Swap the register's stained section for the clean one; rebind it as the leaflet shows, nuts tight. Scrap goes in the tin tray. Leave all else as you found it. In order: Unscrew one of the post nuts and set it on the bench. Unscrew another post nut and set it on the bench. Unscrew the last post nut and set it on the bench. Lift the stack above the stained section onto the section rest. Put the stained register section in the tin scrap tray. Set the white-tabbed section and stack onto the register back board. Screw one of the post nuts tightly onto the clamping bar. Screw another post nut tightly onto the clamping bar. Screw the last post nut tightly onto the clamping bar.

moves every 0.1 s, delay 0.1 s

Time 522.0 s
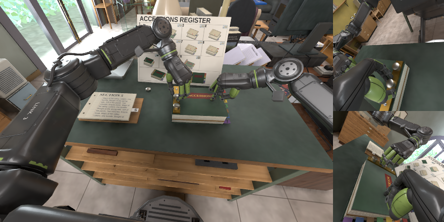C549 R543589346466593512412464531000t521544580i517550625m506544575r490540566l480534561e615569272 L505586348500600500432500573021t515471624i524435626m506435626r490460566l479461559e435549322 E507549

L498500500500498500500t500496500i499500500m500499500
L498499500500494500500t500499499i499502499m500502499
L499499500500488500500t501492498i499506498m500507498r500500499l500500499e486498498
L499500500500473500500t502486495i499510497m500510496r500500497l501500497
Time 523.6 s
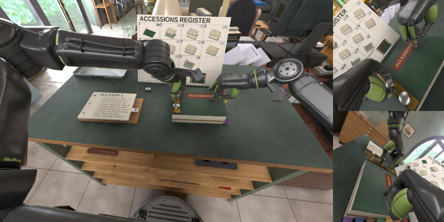C549 R542589346466593512412464531000t521544580i517550625m506544575r490540566l480534561e614569272 L506586348500600500468500405017t515468624i524437625m506436625r490459557l478459552e422525315 E507549

L499500500500445500500r500498499l500499499e551487505
L499500501500444501500
L499500501500443501500
L499500500500444501500e549505500
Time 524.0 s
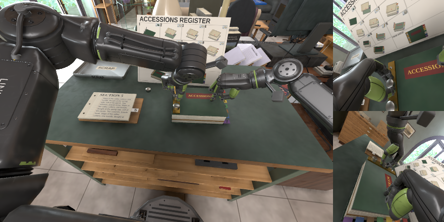C549 R542589346466593512412464531000t521544580i517550625m506544575r490540566l480534561e614570272 L506586348500600500549500413017t516469624i524437625m506437625r490457556l478458551e443523317 E507549

L498500500500445501500e547500495
L499500500500460501500e534499494
L499499499500482500500
hold
